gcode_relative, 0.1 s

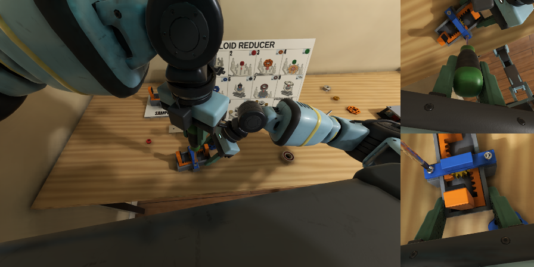R 404 -64 22, -9 61 -79, 99 13 0, 56. L 368 -26 210, 0 0 -100, -68 -74 0, 29. Base. Camera 196 -12 465, 56 -9 -82, -16 -99 0

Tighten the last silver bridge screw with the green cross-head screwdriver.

T1 G91 G1 X0.0 Y0.0 Z0.0 A0.0 B0.0 C0.0 S45.8
T2 G91 G1 X0.0 Y0.7 Z-0.6 A0.0 B0.1 C12.4 S0.0
